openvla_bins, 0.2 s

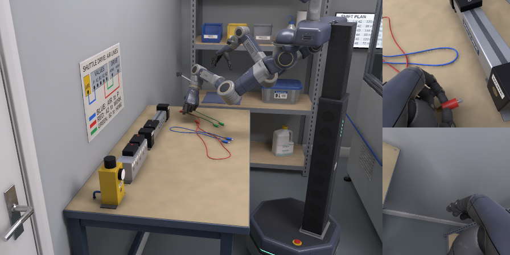R 180 -356 2174, 0 92 38, -84 -20 50, 96, tips 15 -12 123, 21 106 124, 4 106 125, -13 107 122, -28 104 102. L -42 -79 1990, -34 79 50, 0 -54 84, 0, tips 18 -36 106, 18 -58 108, 6 -45 63, -10 -41 57, -22 -41 51. Base. Camera 725, 0 -92 -38

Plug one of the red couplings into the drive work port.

128 128 128 128 128 128 255 128 128 128 128 128 128 128 128 128 128 128 128 128 128 128 129 126 126 149 140 133 0 128 128 128 128 128 128 128 128 128 127 127 127 128 127 127 128 128 128
